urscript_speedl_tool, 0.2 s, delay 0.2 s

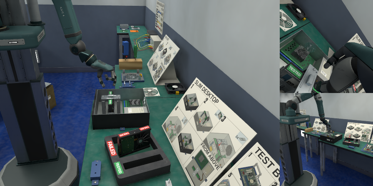R -149 485 1002, 14 98 -13, 99 -14 5, 24, tips 15 20 124, 15 74 126, 6 44 69. Base. Camera 661, 1 47 88, 100 -2 0

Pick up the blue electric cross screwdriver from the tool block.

speedl(in_tool([-0.006, -0.007, -0.026, -0.17, 0.04, 0.13]), a=5)
rq_move(194)
set_thumb([0.000, 0.000, 0.000])
set_index([0.000, 0.000, 0.000])
set_middle([0.000, 0.000, 0.000])
set_base([0.000, 0.000, 0.00])
